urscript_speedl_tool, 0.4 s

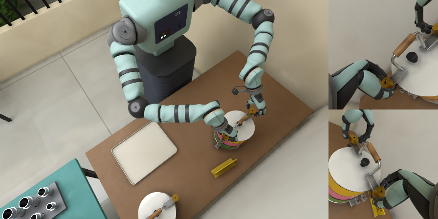R 232 814 247, -1 100 0, 89 1 -46, 33, tips 13 17 105, 17 62 106, 3 62 105. L 371 812 366, 0 100 -1, -65 0 76, 32, tips 12 -17 104, 18 -62 106, 4 -61 105. Base. Camera 1020, -5 90 43, 100 6 0

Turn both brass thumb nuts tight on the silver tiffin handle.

speedl(in_tool([-0.002, -0.002, 0.002, -0.01, 0.00, -1.26]), a=5) # right
rq_move(183) # right
set_thumb([0.000, 0.014, 0.000]) # right
set_index([0.000, -0.015, 0.000]) # right
set_middle([0.000, -0.013, 0.000]) # right
speedl(in_tool([0.003, -0.001, 0.001, 0.01, 0.00, -1.27]), a=5) # left
rq_move(184) # left
set_thumb([0.000, -0.013, 0.000]) # left
set_index([0.000, 0.015, 0.000]) # left
set_middle([0.000, 0.011, 0.000]) # left
set_base([0.000, 0.000, 0.000])
